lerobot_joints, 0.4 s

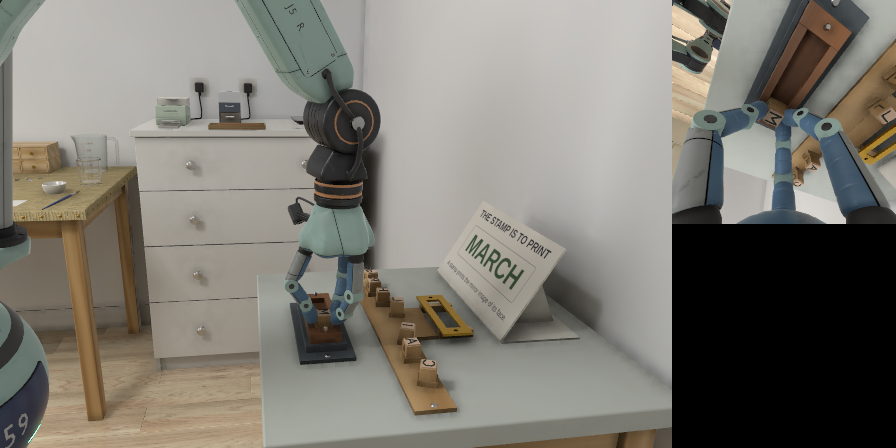R joints -23 25 115 -6 33 14, 379 178 47, -2 0 -100, 97 24 -2, 10, tips 0 -28 146, 5 2 146, -5 2 146. Torso joints 239. Base. Camera 428 -441 351, -7 96 -28, 100 8 2
{"j1.pos": -23.4, "j2.pos": 25.0, "j3.pos": 114.7, "j4.pos": -6.2, "j5.pos": 32.6, "j6.pos": 14.4, "grip.pos": 7, "thumb_x.pos": 0.0, "thumb_y.pos": -27.8, "thumb_z.pos": 146.1, "index_x.pos": 5.5, "index_y.pos": 2.0, "index_z.pos": 146.2, "middle_x.pos": -5.2, "middle_y.pos": 2.1, "middle_z.pos": 146.1, "t1.pos": 239.0, "forward.pos": 0.0, "left.pos": 0.0, "turn_left.pos": 0.0}

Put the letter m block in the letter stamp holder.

{"j1.pos": -23.5, "j2.pos": 25.0, "j3.pos": 114.7, "j4.pos": -6.3, "j5.pos": 32.6, "j6.pos": 14.5, "grip.pos": 15, "thumb_x.pos": 0.0, "thumb_y.pos": -35.3, "thumb_z.pos": 145.6, "index_x.pos": 8.5, "index_y.pos": 5.0, "index_z.pos": 146.2, "middle_x.pos": -8.2, "middle_y.pos": 5.1, "middle_z.pos": 146.1, "t1.pos": 239.0, "forward.pos": 0.0, "left.pos": 0.0, "turn_left.pos": 0.0}
